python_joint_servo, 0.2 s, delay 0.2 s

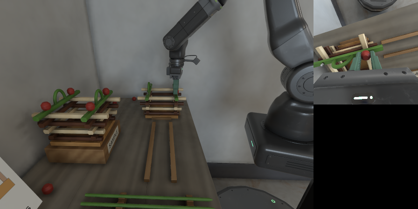R joints 8 35 96 0 48 166, 494 -124 147, 0 0 -100, -11 99 0, 24. Torso joints 428. Base. Camera 331 597 397, 31 -86 -40, -94 -34 -1
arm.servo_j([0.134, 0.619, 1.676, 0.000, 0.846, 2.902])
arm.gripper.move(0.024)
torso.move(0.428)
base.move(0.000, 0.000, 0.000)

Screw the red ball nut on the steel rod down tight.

arm.servo_j([0.134, 0.619, 1.679, 0.001, 0.844, 2.897])
arm.gripper.move(0.039)
